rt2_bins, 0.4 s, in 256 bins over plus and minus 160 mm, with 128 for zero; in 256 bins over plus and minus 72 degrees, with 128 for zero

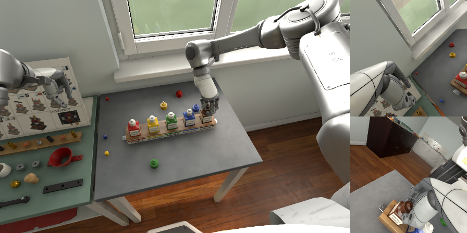R 572 -261 110, 0 -1 -100, -99 -14 0, 27, tips 15 28 134, 26 70 135, 7 72 135, -11 47 60. L 598 241 250, 0 0 -100, -98 21 0, 13, tips 15 -30 134, 16 -71 135, 7 -47 80, -11 -44 71. Base. Head -13 51. Camera 130 -16 656, 61 -14 -78, -23 -97 0

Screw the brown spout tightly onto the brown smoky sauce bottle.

0 128 128 128 128 129 41 226 128 128 128 128 128 128 128 128 128 128 128 128 128 128 128 128 128 128 224 128 128 128 128 128 128 128 128 128 128 128 128 128 128 128 128 128
